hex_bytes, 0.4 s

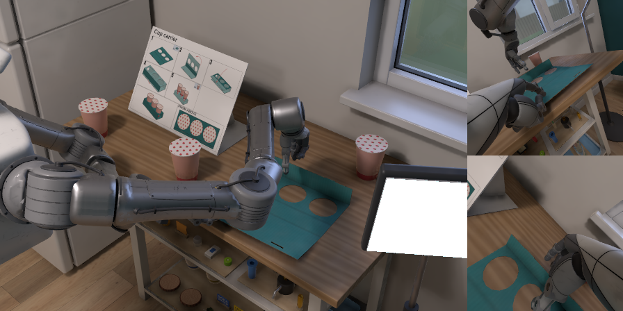R 154 1019 1353, -4 99 -10, 39 11 91, 56, tips 11 7 135, 19 100 136, 5 59 118, -12 46 103. L -74 1082 1140, 31 95 -1, -80 25 -55, 0, tips 27 -85 102, 31 -118 131, 5 -43 70, -11 -41 63. Base. Camera 1108, 0 59 80, 100 0 0

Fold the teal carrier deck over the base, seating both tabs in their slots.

8008008008008008000007FB7BF7ED81E8267FA81194881D810A10842800800800800800800FFF800800800800800800800800800800800800800800800
